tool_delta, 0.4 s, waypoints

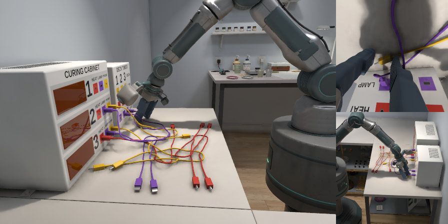R -133 292 869, -43 88 20, -55 -9 -83, 37. Base. Camera 314, -1 30 96, 100 3 0

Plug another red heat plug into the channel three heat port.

R504487499500500500500 B500500500
